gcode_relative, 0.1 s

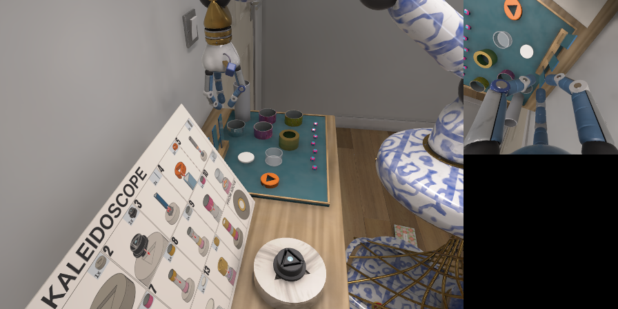R 585 274 1015, 0 0 -100, 93 37 0, 20, tips 0 -18 146, 15 9 147, -15 9 146. Base. Camera 158 806 1364, 49 -63 -61, -81 -58 -5

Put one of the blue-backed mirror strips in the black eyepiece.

G91 G1 X10.4 Y-7.6 Z-8.0 A0.0 B0.0 C0.0 S20.0
